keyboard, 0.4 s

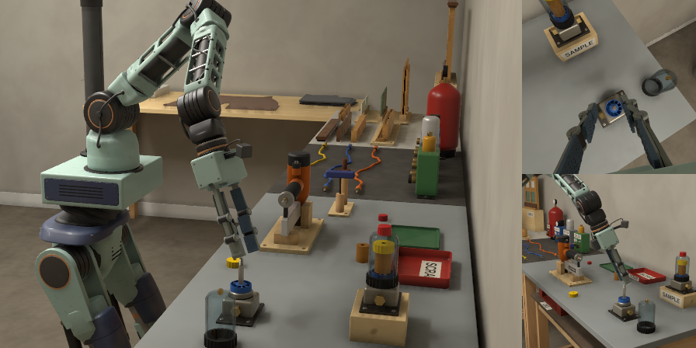R -27 494 1490, 32 91 -27, -48 -9 -87, 46. Camera 636, 0 23 97, 100 -1 0

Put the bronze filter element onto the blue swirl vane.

> d31 r19 w36 k14 q38 j11 x1
